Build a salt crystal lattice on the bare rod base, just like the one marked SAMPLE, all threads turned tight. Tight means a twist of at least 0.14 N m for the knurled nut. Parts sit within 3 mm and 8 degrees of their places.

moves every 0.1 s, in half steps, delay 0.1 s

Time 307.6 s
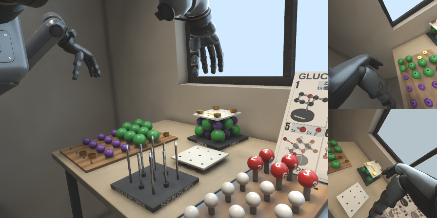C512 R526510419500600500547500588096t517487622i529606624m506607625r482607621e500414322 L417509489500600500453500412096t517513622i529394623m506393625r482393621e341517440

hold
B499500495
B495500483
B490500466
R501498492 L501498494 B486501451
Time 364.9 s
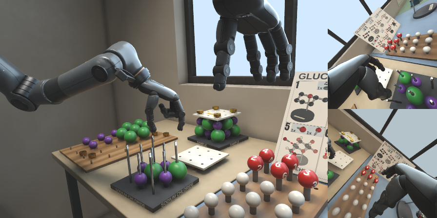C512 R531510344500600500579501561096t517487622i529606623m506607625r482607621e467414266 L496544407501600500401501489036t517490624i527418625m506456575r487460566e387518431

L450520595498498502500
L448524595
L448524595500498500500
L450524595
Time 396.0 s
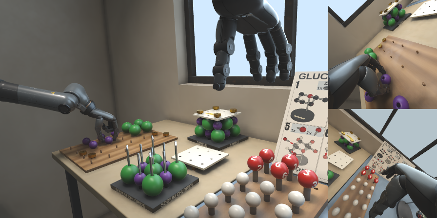C512 R531510344500600500579500561096t517487622i529606623m506607625r482607621e467414266 L435574478500600500415500447016t517477624i525432625m506456575r487460567e329503443

L500504500t501491498i499509497m500500498r500500498
Lt502485496i499514495m500500497r500500497
Lt502483496i499516495m500500497r500500497
Lm500500497r500500497
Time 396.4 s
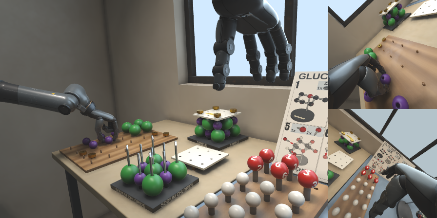C512 R531510344500600500579500561096t517487622i529606623m506607625r482607621e467414266 L435574478500600500415500447015t516476623i525434625m506456572r487460565e330503443

L500500500m500500497r500500497
L500484500m500500497r500500497
L502462498t504484496m500500497r500500497
L509436485
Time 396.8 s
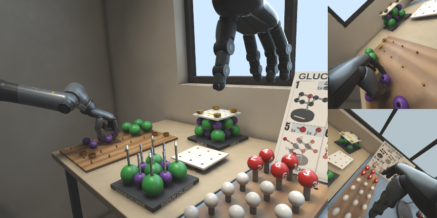C512 R531510344500600500579501561096t517487622i529606623m506607625r482607621e467414266 L435572478500600500415500447014t515476623i525434625m506456569r487460561e329503443

L519424466500502502500m500500497r500499497
L535434443500508502500
L547454424500516500500m500500497
L554472411498518500500m500499498r500499499e535516509
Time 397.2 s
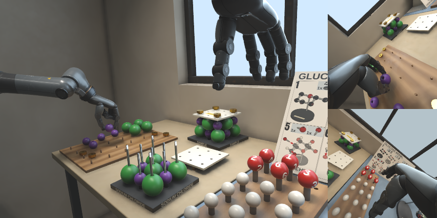C512 R531510344500600500579500561096t517487622i529606623m506607625r482607621e467414266 L440558469500600500413500450014t516476623i525434625m506456566r487459558e329499446

L556480409498516500500e543524506
L556482407500514500500e550532500
L556480407500514500500e556532497
L556480407500514500500e562530497
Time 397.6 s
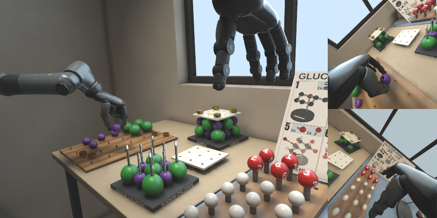C512 R531510344500600499579501561096t517487622i529606623m506607625r482607621e467414266 L452553449500600500408500461015t516476623i525434625m506455564r487458557e338504447

L556482407500514500500
L556482409500514500500
L556480409498514500500
L556480407498514500500
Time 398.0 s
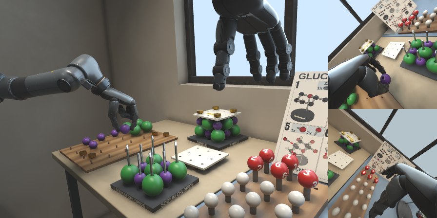C512 R531510344500600500579500561096t517487622i529606623m506607625r482607621e467414266 L464549430500600500404500470015t516476623i525434625m506455564r487458557e352511445

L556482409500514500500
L554482409500514500500
L554482409500516498500
L552482411500514498500e580502477
